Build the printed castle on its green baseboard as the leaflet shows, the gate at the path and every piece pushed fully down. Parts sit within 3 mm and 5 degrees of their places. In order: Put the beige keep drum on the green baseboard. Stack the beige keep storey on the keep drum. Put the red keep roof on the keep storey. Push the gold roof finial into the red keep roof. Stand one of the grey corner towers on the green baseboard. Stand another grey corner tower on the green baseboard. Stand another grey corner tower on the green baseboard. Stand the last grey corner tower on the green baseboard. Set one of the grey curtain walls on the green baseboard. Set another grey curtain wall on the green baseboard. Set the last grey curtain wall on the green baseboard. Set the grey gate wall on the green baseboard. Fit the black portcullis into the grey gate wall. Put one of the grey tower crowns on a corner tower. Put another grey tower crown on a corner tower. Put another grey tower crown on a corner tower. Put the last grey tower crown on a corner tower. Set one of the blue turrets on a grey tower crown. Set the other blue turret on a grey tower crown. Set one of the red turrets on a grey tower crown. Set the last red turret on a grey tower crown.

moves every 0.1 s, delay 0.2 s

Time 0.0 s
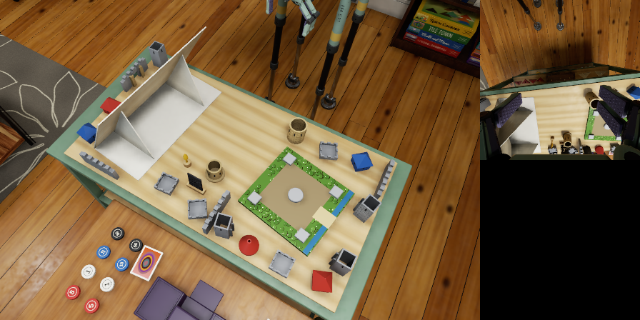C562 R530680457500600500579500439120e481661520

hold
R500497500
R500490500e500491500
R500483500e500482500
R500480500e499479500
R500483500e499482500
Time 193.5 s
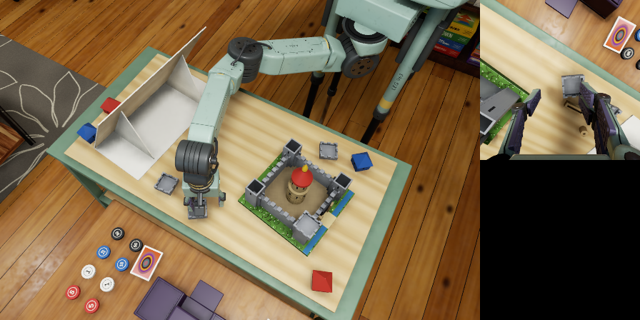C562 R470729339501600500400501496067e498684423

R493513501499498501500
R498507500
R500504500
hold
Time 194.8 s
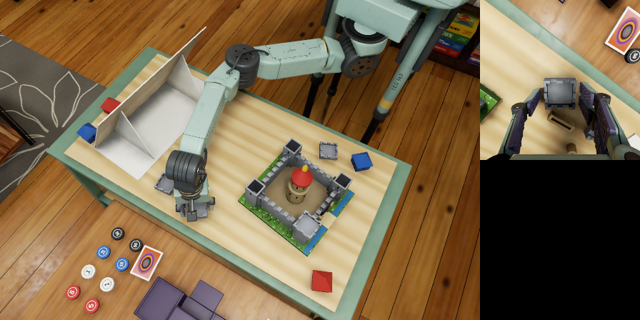C562 R465742340500600501400500492067e497691424

hold
hold
R500500500500500499475
hold
hold
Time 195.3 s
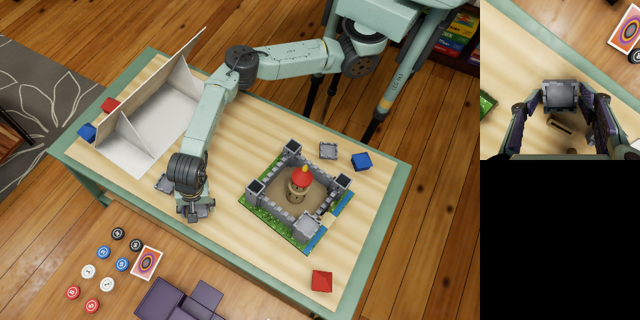C562 R465743340500600500400500492067e496691424

hold
hold
hold
hold
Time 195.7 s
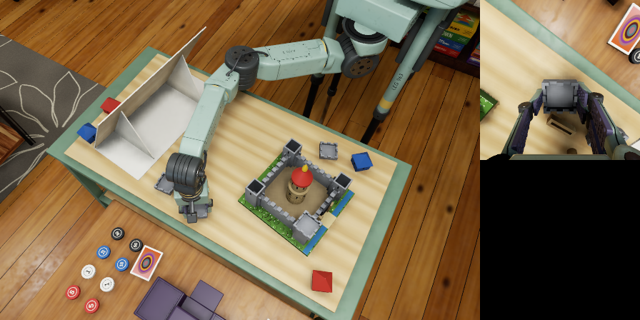C562 R465744340500600500400501492054e496691424

hold
hold
hold
R500494500
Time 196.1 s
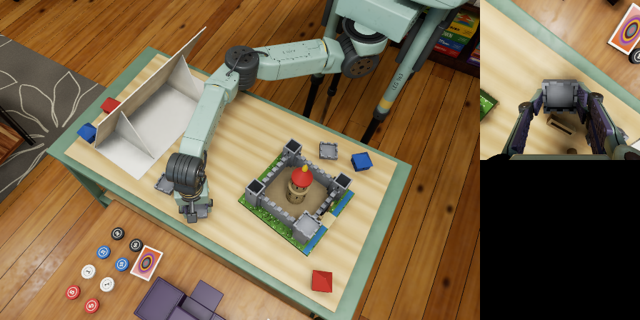C562 R465743340500600500400501492053e496691424

R501487500500499501500
R505477501500497501500
R510469502500495500500
R519465504500490499500e501487506
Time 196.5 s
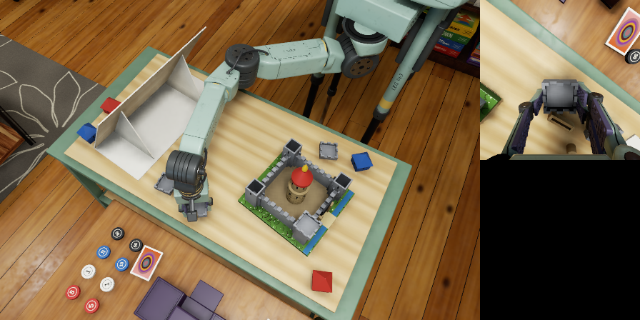C562 R466738340499600500401499490053e497689424

R527467506500485499500
R530468506500483500500
R531468506501483500500e504475509
R533467506501482499500e506472509
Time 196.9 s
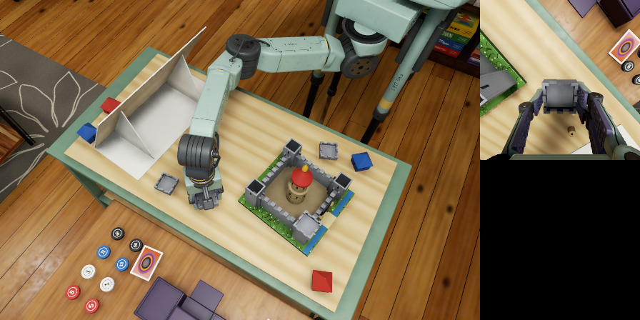C562 R477723342499600500404499470053e497682428

R532467507500483499500
R531471507500483499500
R532476507501482499500
R531488506501483499500
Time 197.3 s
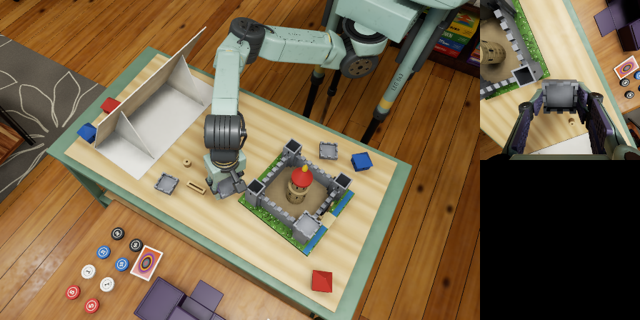C562 R491709345499600499416499446053e499672432

R530501506500484499500
R525515505500486499500
R519524503500489500500
R511522502
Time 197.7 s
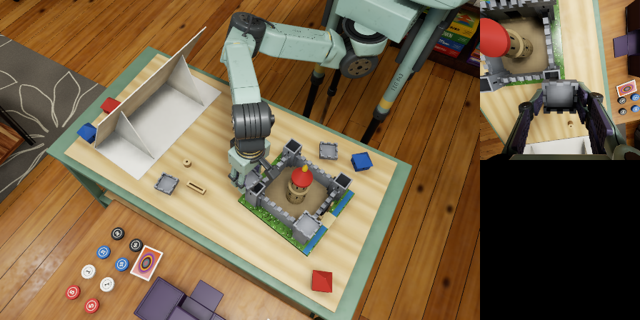C562 R504709347499600500431499427053e499673434

R504514501500498499500
R500507500
R499504500
hold
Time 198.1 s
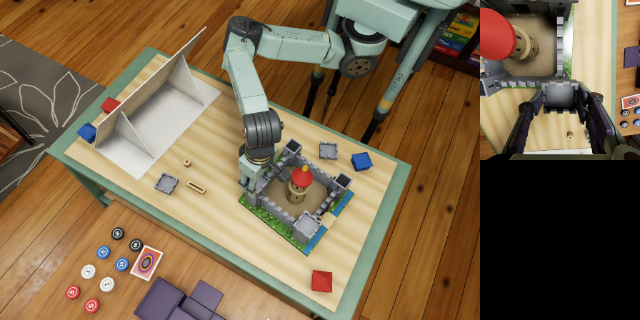C562 R506716348500600500436500424053e497676435

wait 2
R500501500
R500503500500501500500
R501505500
R501505500
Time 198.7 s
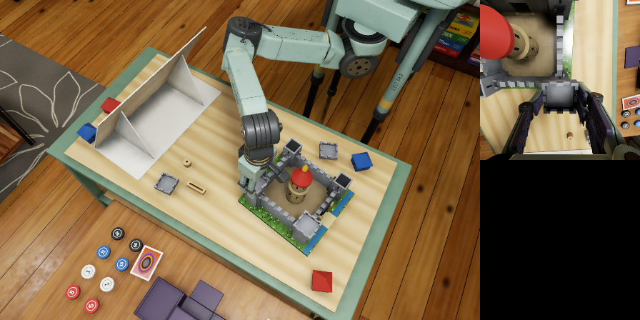C562 R506716348500600500435500424053e497677435

R500505499
R500505499
R500506500
R500506500
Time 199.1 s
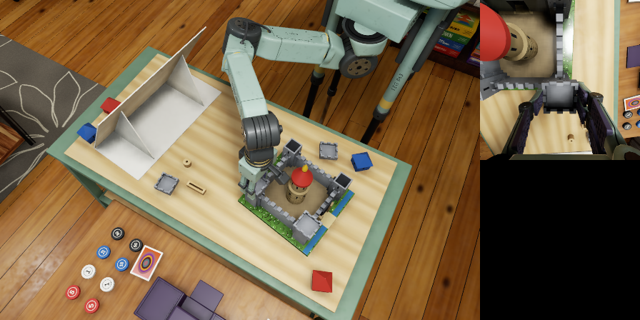C562 R506719348500600500435500424053e497678435

R500505500
R500503500
hold
hold
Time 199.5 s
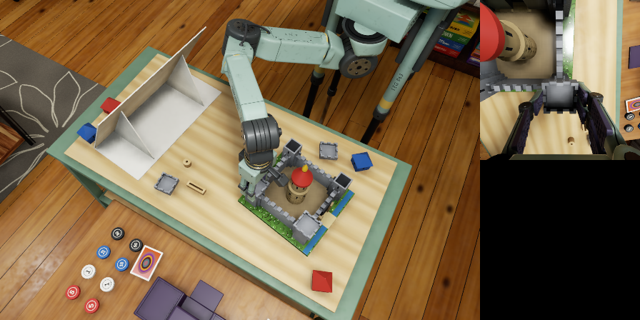C562 R507721348500600500435500424053e496679436

R500500500
hold
hold
hold
R500500500500500500514
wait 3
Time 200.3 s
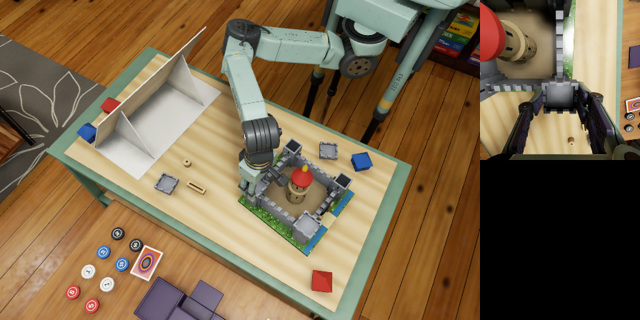C562 R507721348500600500435500424056e496679436

hold
hold
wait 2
R500495500
R499487500
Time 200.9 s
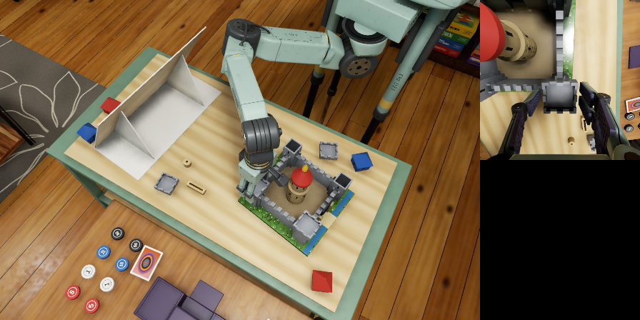C562 R507721348500600500435500424067e496679436

R498475500
R495467501500499500500
R485469503500498500500
R474478505500497500500
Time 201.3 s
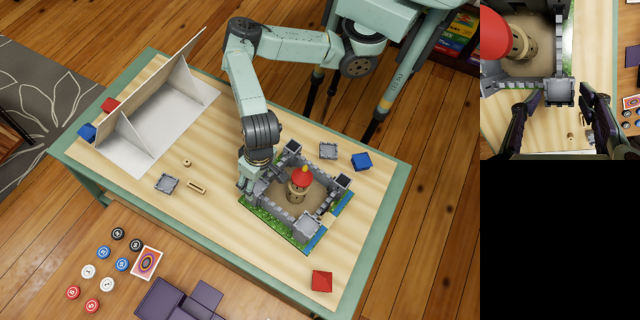C562 R506713348500600500435500424067e498674435

R465494506501496500500
R459507507501495500500
R456517507500495500500e497506507
R455521508500495501500e499501509
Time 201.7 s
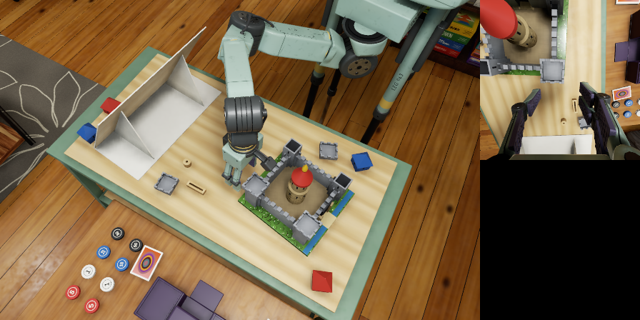C562 R493706350501600500439501421067e498673436

R454522509500494501500e498505506
R453521509499494501500
R453522508499495501500
R453523508500495501500
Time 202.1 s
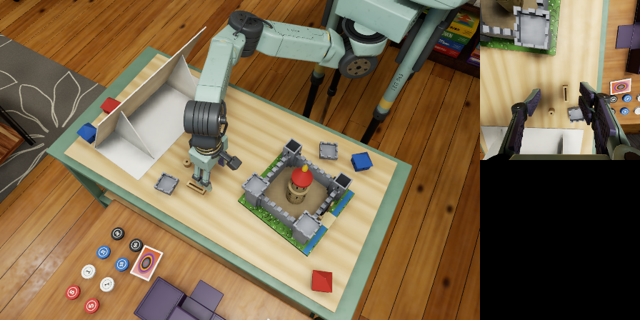C562 R473715354501600500446501416067e497676438

R453523508500494501500
R455522507500494501500
R461524506500496501500
R469525505500497501500
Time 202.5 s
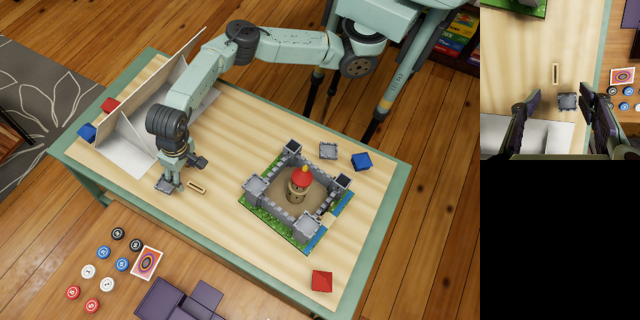C562 R452724358501600500454500411067e496682434

R482521503
R493514501500499502500
R498507499
R500504499
